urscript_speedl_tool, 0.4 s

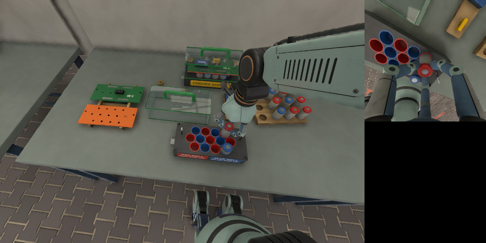R 166 450 247, 0 100 -1, 99 0 -11, 26, tips 0 -21 146, 18 10 146, -19 11 146. Base. Camera 1417, 0 86 51, 100 0 0

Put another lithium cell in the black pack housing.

speedl(in_tool([0.001, 0.000, 0.023, 0.00, 0.00, 0.00]), a=5)
rq_move(235)
set_thumb([0.000, 0.000, 0.000])
set_index([0.000, 0.000, 0.000])
set_middle([0.000, 0.000, 0.000])
set_base([0.000, 0.000, 0.000])
